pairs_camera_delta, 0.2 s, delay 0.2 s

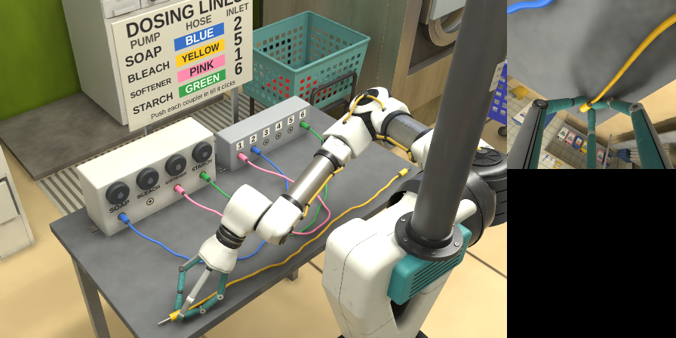R -156 319 1214, -50 82 28, 63 56 -54, 12, tips 0 -17 200, 3 6 196, -12 7 200. Base. Camera 1024, 0 -78 -63

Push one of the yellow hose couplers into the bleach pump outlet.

position x=-1 y=+2 z=+1 rotation rx=-0.1 ry=+0.2 rz=-0.1 grip=-12 thumb thumb_x=+0 thumb_y=+22 thumb_z=-9 index index_x=-16 index_y=-14 index_z=-8 middle middle_x=+26 middle_y=-15 middle_z=-13 | base forward=+0 left=+0 turn_left=+0.0
